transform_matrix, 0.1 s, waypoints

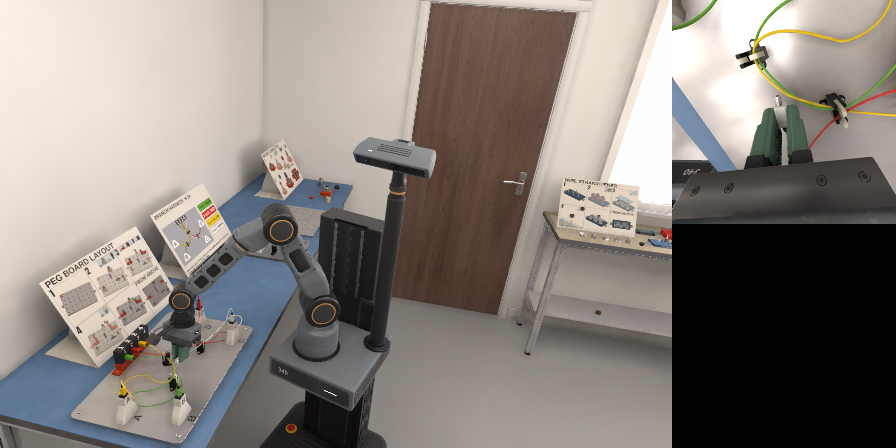R 375 -279 72, 17 3 -98, 16 -99 -1, 10. Base. Camera 1106 553 987, -82 -40 -41, -47 88 7
matrix: 0.972 0.155 0.174 0.375 0.152 -0.988 0.033 -0.279 0.177 -0.006 -0.984 0.072; gripper: 0.010
base: 0.000 0.000 0.000

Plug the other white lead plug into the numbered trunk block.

matrix: 0.973 -0.064 0.221 0.429 -0.064 -0.998 -0.008 -0.283 0.221 -0.006 -0.975 0.082; gripper: 0.000
base: 0.000 0.000 -0.001
